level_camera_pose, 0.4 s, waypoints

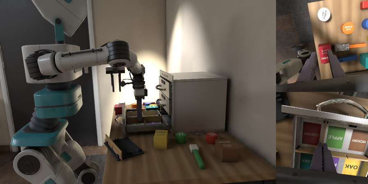R -4 353 1039, 0 100 0, -8 0 100, 3. L -158 258 1378, 0 100 0, 100 0 7, 34. Base. Camera 417, -1 20 98, 100 4 0
R499588510500600500492500600003 L460565595500600500600500507034 B500500500

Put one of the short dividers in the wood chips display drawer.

R499591510500600500492500600000
